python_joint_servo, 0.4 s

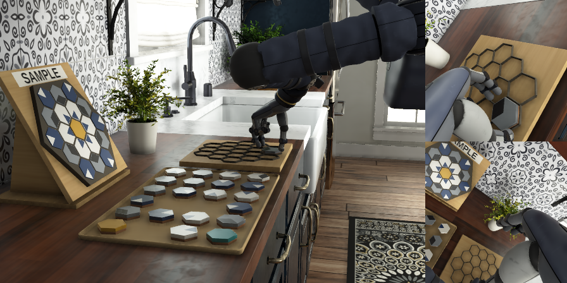R joints 127 14 -84 102 91 -96 87, 440 35 1329, 0 0 -100, 100 0 0, 96, tips 15 -12 123, 21 106 124, 4 106 125, -13 107 122, -28 104 102. L joints 76 7 -101 109 36 -77 84, 417 -117 957, 0 0 -100, -89 46 0, 55, tips 15 -12 125, 24 -81 125, 6 -82 125, -10 -41 59, -22 -40 54. Torso joints 778. Camera 148 1341 1283, 28 -94 -21, -96 -28 0
right.servo_j([2.216, 0.250, -1.459, 1.772, 1.593, -1.680, 1.524])
right.gripper.move(0.096)
right.move_thumb(0.015, -0.012, 0.123)
right.move_index(0.021, 0.106, 0.124)
right.move_middle(0.004, 0.106, 0.125)
right.move_ring(-0.013, 0.107, 0.122)
right.move_little(-0.028, 0.104, 0.102)
left.servo_j([1.326, 0.125, -1.759, 1.906, 0.620, -1.338, 1.463])
left.gripper.move(0.055)
left.move_thumb(0.015, -0.012, 0.125)
left.move_index(0.024, -0.081, 0.125)
left.move_middle(0.006, -0.082, 0.125)
left.move_ring(-0.010, -0.041, 0.059)
left.move_little(-0.022, -0.040, 0.054)
torso.move(0.778)

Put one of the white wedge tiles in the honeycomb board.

right.servo_j([2.217, 0.245, -1.458, 1.768, 1.594, -1.681, 1.524])
left.servo_j([1.384, 0.257, -1.738, 2.054, 0.665, -1.355, 1.453])
left.move_middle(0.006, -0.081, 0.125)
left.move_ring(-0.010, -0.041, 0.064)
left.move_little(-0.022, -0.039, 0.058)
